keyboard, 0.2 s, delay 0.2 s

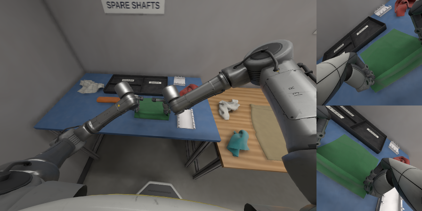R 53 573 452, -2 98 -21, 9 21 97, 0, tips 17 42 133, 25 52 135, 5 50 134, -12 51 131. L -150 572 471, -2 98 -22, -9 -22 -97, 0, tips 17 -41 133, 25 -52 135, 8 -51 135, -11 -52 131. Base. Head 5 48. Camera 629, 0 75 67, 100 0 0

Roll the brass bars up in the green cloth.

R> d1 f7 w7 k1 L> f7 w7 k1
